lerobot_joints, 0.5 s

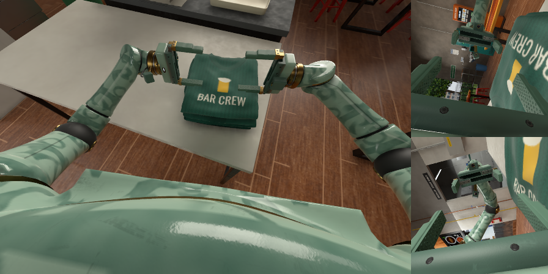R joints 54 40 -51 89 -57 64 -10, 518 -64 178, -1 100 -4, 0 -4 -100, 110. L joints 42 31 -28 89 144 -78 39, 520 82 178, 1 -100 -3, 0 3 -100, 110. Torso joints 275. Base. Head 8 66. Camera 151 8 486, 40 6 -91, 14 -99 0
{"right_j1.pos": 54.1, "right_j2.pos": 39.5, "right_j3.pos": -50.9, "right_j4.pos": 89.2, "right_j5.pos": -57.4, "right_j6.pos": 64.2, "right_j7.pos": -10.5, "right_grip.pos": 100, "left_j1.pos": 42.1, "left_j2.pos": 30.9, "left_j3.pos": -28.4, "left_j4.pos": 89.3, "left_j5.pos": 144.4, "left_j6.pos": -78.1, "left_j7.pos": 38.7, "left_grip.pos": 100, "t1.pos": 275.0, "forward.pos": 0.0, "left.pos": 0.0, "turn_left.pos": 0.0, "pan.pos": 8.1, "tilt.pos": 65.9}

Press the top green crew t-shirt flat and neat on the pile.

{"right_j1.pos": 52.5, "right_j2.pos": 38.8, "right_j3.pos": -51.1, "right_j4.pos": 87.1, "right_j5.pos": -57.5, "right_j6.pos": 65.2, "right_j7.pos": -13.9, "right_grip.pos": 100, "left_j1.pos": 40.6, "left_j2.pos": 30.1, "left_j3.pos": -28.3, "left_j4.pos": 87.5, "left_j5.pos": 144.4, "left_j6.pos": -79.0, "left_j7.pos": 36.2, "left_grip.pos": 100, "t1.pos": 274.9, "forward.pos": 0.0, "left.pos": 0.0, "turn_left.pos": 0.0, "pan.pos": 8.1, "tilt.pos": 65.9}
